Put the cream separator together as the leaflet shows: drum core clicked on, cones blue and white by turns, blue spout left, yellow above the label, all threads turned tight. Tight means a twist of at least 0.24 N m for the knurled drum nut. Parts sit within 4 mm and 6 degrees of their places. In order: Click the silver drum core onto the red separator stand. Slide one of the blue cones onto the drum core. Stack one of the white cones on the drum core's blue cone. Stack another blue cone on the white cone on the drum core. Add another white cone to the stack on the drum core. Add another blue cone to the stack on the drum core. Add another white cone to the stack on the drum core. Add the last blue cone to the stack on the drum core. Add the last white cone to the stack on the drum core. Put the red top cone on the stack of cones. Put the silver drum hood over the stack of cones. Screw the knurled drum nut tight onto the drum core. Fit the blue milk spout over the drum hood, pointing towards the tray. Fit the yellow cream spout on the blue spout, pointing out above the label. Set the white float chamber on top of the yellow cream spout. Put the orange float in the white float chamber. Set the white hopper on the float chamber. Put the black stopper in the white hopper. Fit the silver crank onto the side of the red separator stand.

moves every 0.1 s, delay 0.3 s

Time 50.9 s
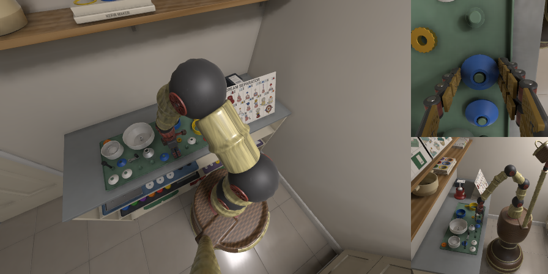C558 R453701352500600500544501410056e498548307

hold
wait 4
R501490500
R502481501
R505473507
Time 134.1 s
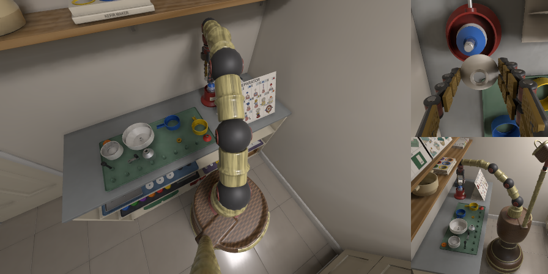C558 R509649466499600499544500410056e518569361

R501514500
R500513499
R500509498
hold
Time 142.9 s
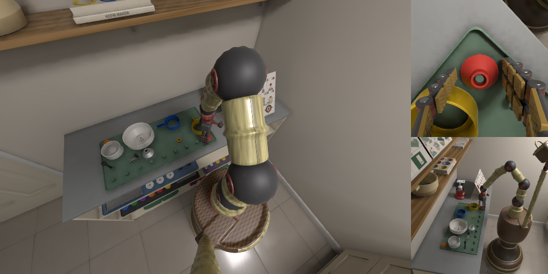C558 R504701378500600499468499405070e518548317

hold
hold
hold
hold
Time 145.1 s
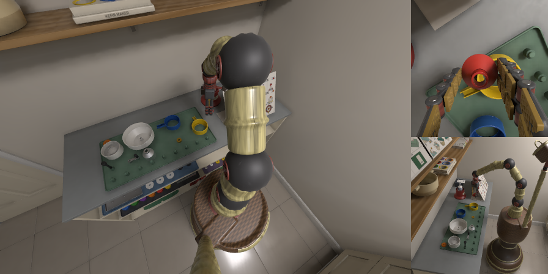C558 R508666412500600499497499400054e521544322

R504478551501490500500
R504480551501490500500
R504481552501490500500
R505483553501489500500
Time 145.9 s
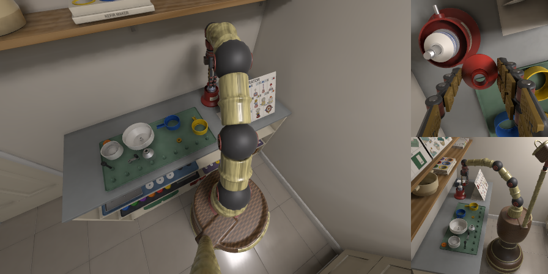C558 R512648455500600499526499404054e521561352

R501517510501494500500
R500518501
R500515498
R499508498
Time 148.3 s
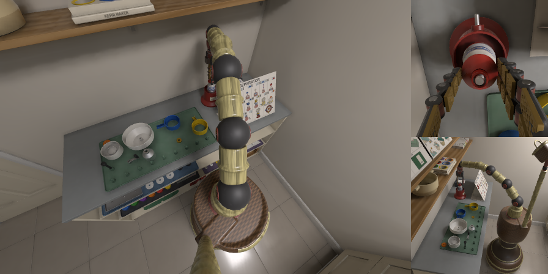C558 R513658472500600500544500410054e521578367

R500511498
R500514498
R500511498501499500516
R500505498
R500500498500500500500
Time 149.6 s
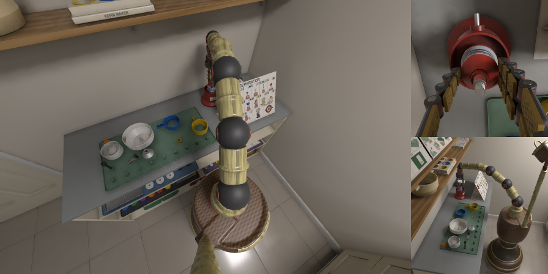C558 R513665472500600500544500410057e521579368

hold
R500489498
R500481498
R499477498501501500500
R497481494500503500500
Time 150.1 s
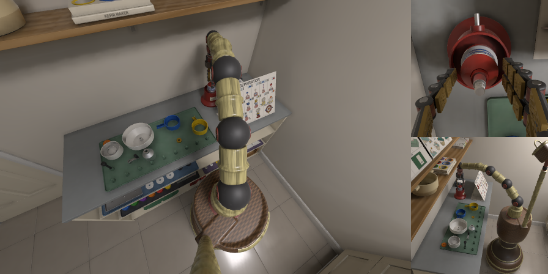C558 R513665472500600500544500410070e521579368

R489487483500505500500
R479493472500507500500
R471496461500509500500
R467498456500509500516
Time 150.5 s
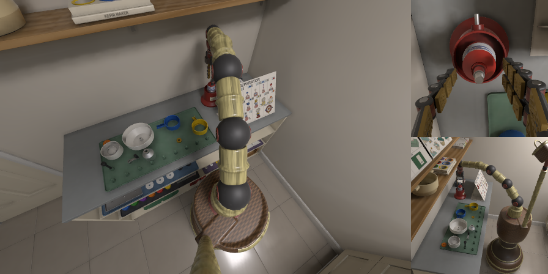C558 R513657471500600500542500409070e521576366

R465501454500508500500
R465502454500507500500
R466503455499507500500
R466503455499507500500
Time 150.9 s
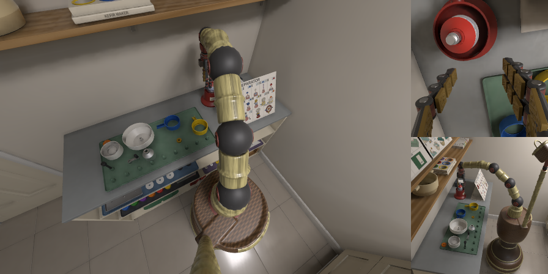C558 R502656458500600501532500405070e516565355

R466503455499506501500
R465503454499506501500
R466504454499506500500
R465505454499506500500
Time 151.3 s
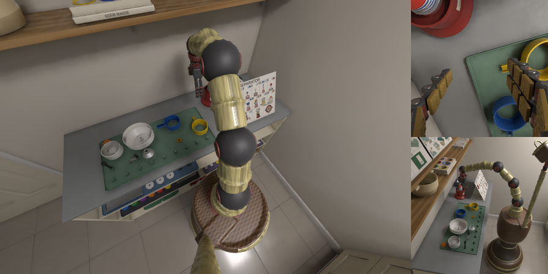C558 R487658440501600501521501402086e511555342

R465505455500506501500
R466505455500506501500
R466505454499506500500
R466506454499506500500
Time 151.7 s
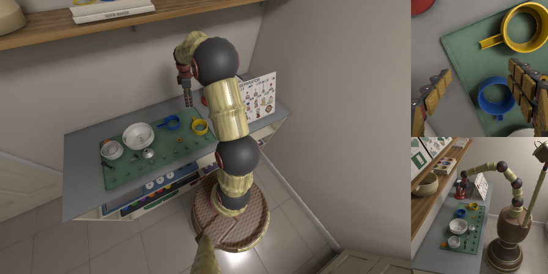C558 R473661421501600501512501401086e507550331

R466507455499506501500
R466507456499506501500
R466506456499506501500
R466507456499506501500
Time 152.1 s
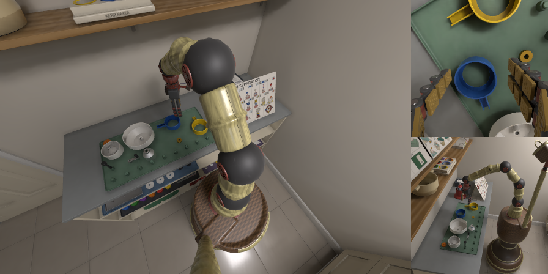C558 R458664403501600501503501400086e503546321

R467508455499506501500
R467508456499506501500
R467509456499507501500
R467510456499507500500
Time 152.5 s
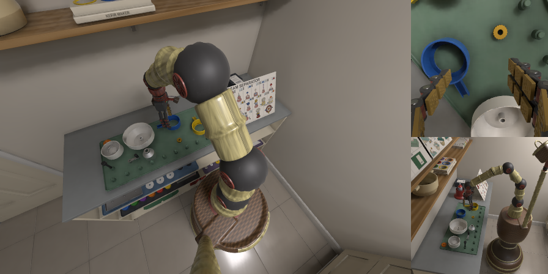C558 R443667385500600501494501400086e499545313

R467511456499507500500
R467512457499507501500
R469514459499508501500
R473515463499508501500
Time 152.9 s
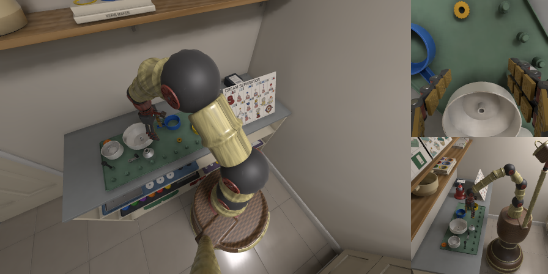C558 R429672367501600501484501401086e494545308

R480515473500507501500
R488514485500505501500
R496515494499503501500
R500516498
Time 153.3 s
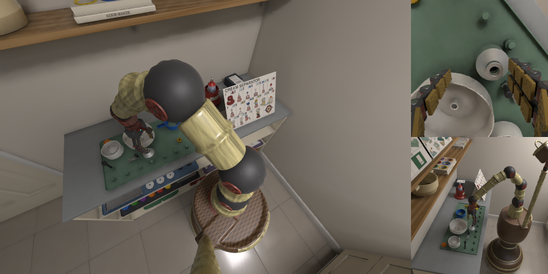C558 R416678350501600500473501404086e487547304

R501510500
R501502500500500501500
hold
hold
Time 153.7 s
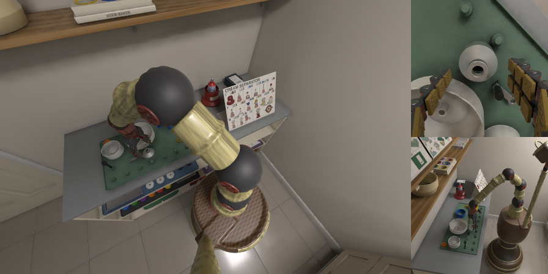C558 R413685346501600500468500405086e483550305

R501498500
hold
R501499501
R502499502
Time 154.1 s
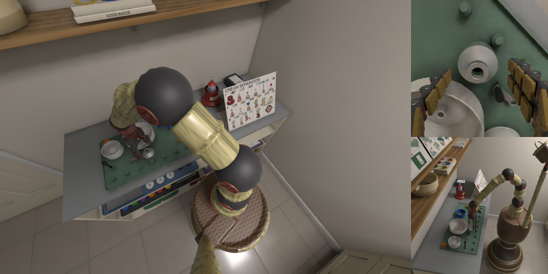C558 R413686346500600500468500405086e483550305

hold
hold
R501498500
hold
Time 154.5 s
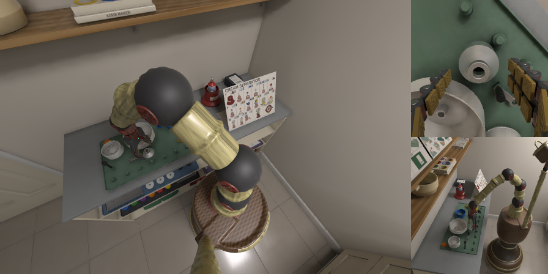C558 R413686346500600500468500405086e483550305

R502501500
R504509499
R505519499
R504528499
R502529499
R501522500
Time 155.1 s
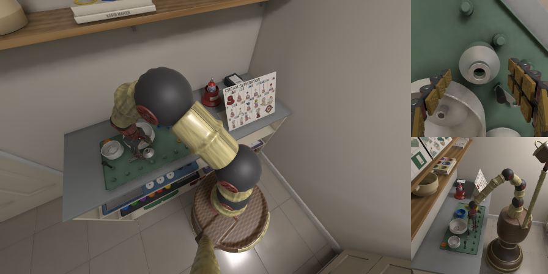C558 R413688346500600500468500405086e482551305

R501513500
hold
hold
hold
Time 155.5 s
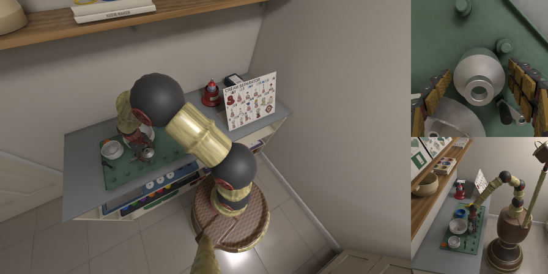C558 R414699346500600500468500405086e477555308

R501499500500500500472
R501499500
hold
hold
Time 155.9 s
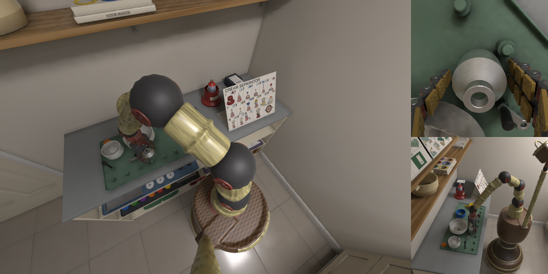C558 R414701346500600500468500405086e477556309

hold
hold
hold
hold
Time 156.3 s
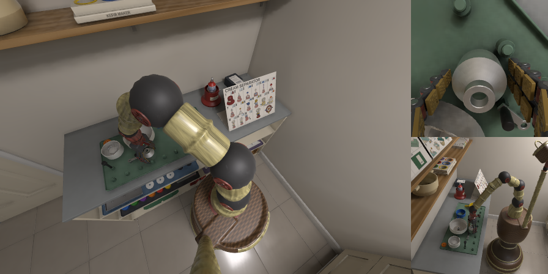C558 R414701346500600500468500405084e477556309

hold
hold
hold
hold
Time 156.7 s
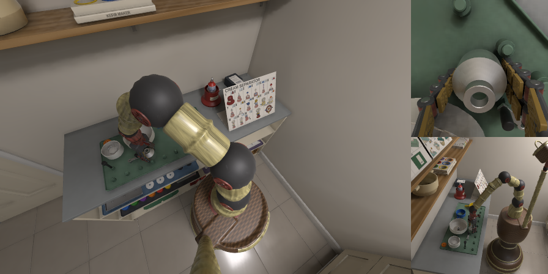C558 R414701346500600500468500405067e477556309

hold
hold
R502489500
R503478502500499500500
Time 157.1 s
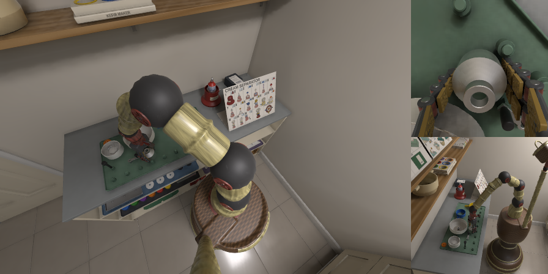C558 R414701346500600500468500405066e477556309

R506465507500497501500
R512458513500495500500
R518456522500494500500
R523458530500493499500
R528463536500493499500
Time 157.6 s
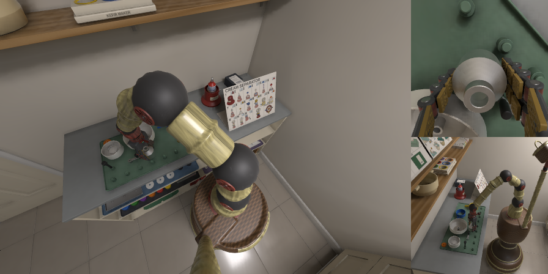C558 R415693347500600500470500405066e481553307

R530466539500493499500
R532470540500493500500
R532472541501493500500
R534475542501494499500
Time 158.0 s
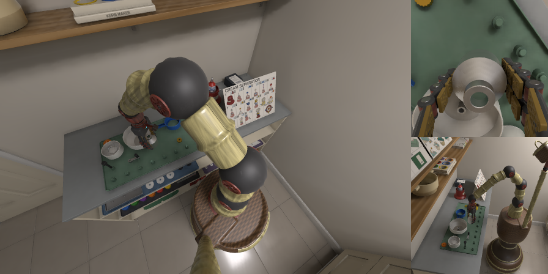C558 R423677358499600500479500402066e491546306

R534477543501494499500
R534480544500494499500
R535481545500494499500
R536482545501494499500
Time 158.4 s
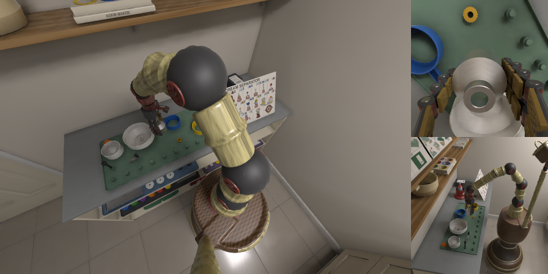C558 R436666375499600500489500401066e499543309

R536483545501493499500
R536484545501493500500
R536485545501494500500
R536486545501494499500
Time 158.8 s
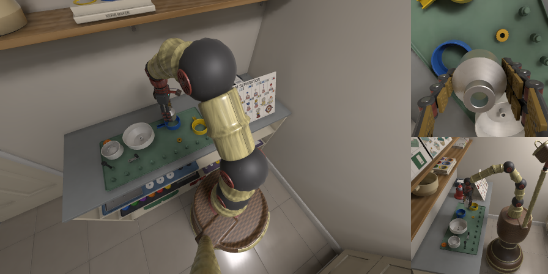C558 R450658393499600499498499400066e503543314

R536487545501494499500
R536488545501494499500
R536489544501494499500
R535489545501493500500
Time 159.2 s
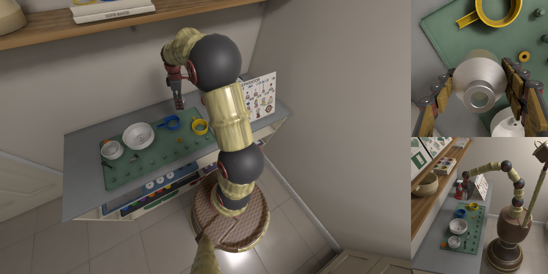C558 R465652411499600500507500400066e507545323

R535490544501493500500
R536491544501494500500
R536492544501494499500
R535493545501493499500
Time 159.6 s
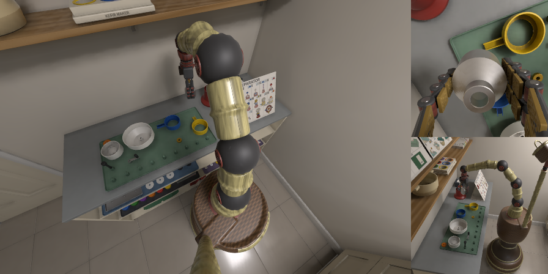C558 R480648430500600499517500401066e510549334

R535494544501493499500
R535497544501492500500
R534498543501492500500
R531502539501492500500
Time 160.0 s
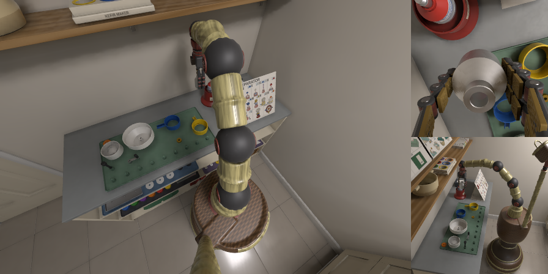C558 R495645449500600499526499404066e514557347

R526505532502492500500
R516508519502493500500
R507511507501496499500
R501518500501498499500
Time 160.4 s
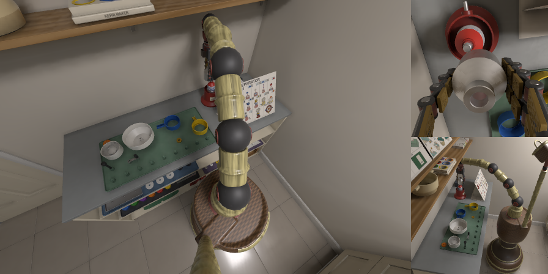C558 R509645467500600499537499407066e519571362

R499526498
R499530499
R500530499
R500525498
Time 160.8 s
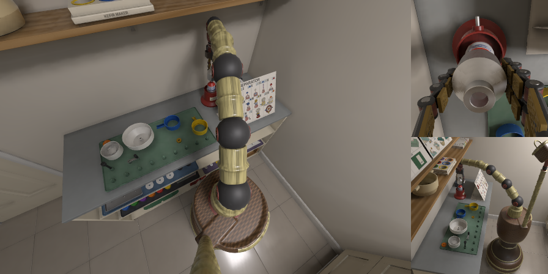C558 R514651472500600500544500410066e521577367

R500519497
R500509498
hold
hold
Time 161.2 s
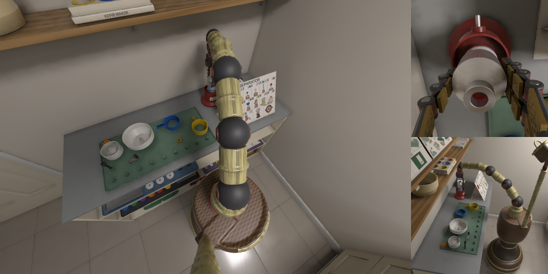C558 R514664472500600500544500410066e521579368

hold
hold
R499498497
R499497496
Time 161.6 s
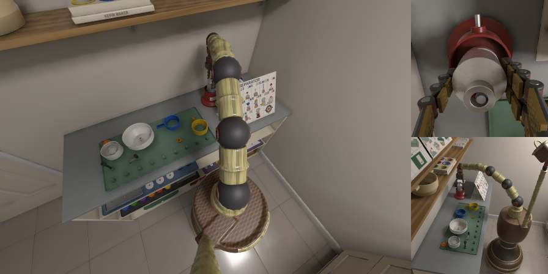C558 R514667472500600500544500410066e521580368

hold
hold
hold
R500501499
R500503498
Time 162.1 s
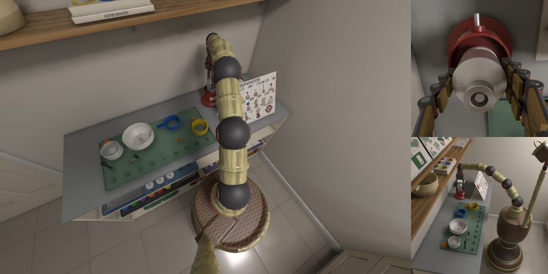C558 R513667472500600500544500410066e521579368

R500504498
R500502498
R500500498
R500499498
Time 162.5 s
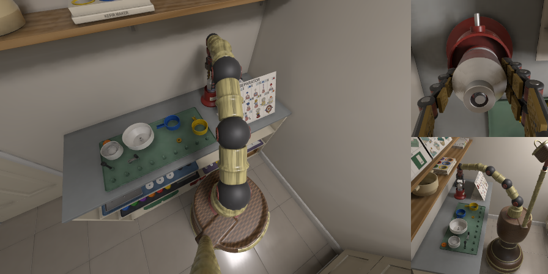C558 R513668472500600500544500410066e521580368

hold
hold
R500502498
R500506498500500500517
R500505498
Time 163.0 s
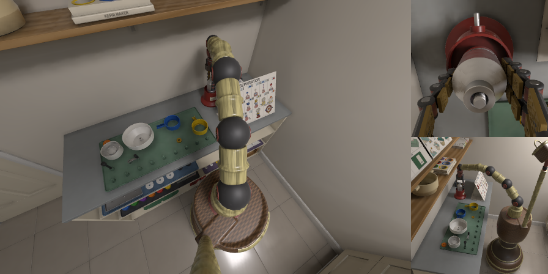C558 R513670472500600500544500410066e521580368

hold
hold
hold
hold
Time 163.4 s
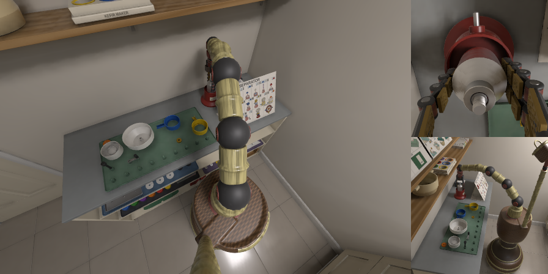C558 R513672472500600500544500410068e521581369

hold
hold
R500489498
R500479498
R500469499
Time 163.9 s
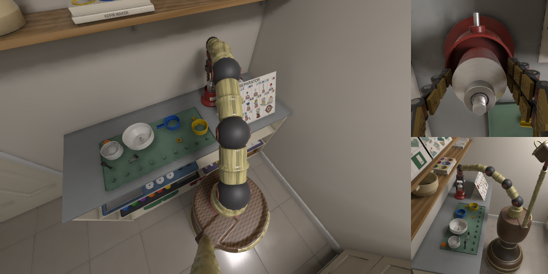C558 R513672472500600500544500410084e521581369

R499466497
R494468490
R489473479
R481483464
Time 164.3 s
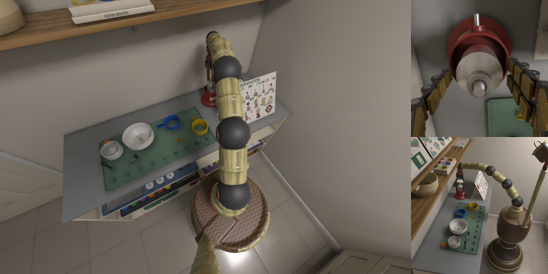C558 R513663472500600500544500410084e521579368

R475491454500500500468
R472501449
R472506450
R472510451
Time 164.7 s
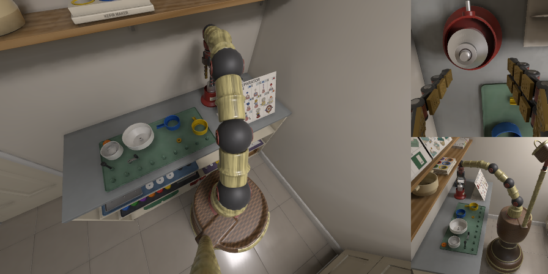C558 R507655462500600500544500410084e519569360

R473511451
R473513450
R473514450
R473515451
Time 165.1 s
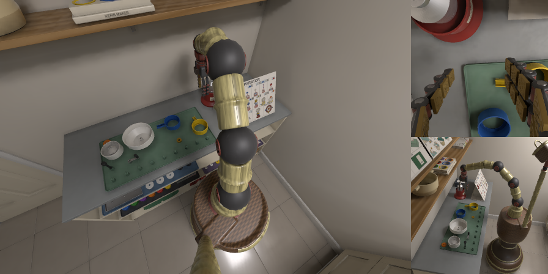C558 R496658442500600501544501410073e515557345

R473515452
R473517452
R473518452
R474519452
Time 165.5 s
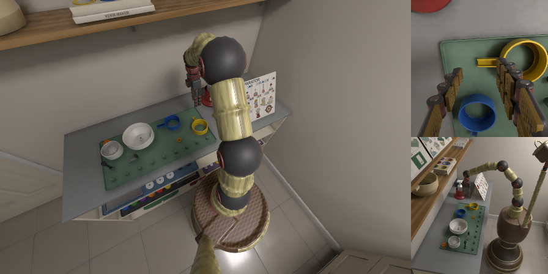C558 R484665422500600501544501410052e512550333

R474519453
R474520453
R475522454
R475523455
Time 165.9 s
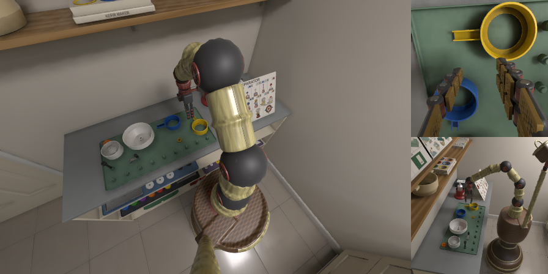C558 R473673403501600501544500410052e508547323

R476525456
R479525462
R484526469
R491522482
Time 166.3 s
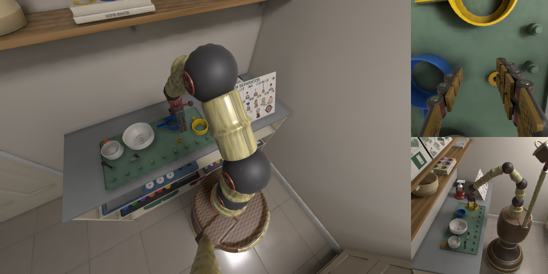C558 R462683385501600501544500410052e504546317

R497518492
R500509499
hold
hold
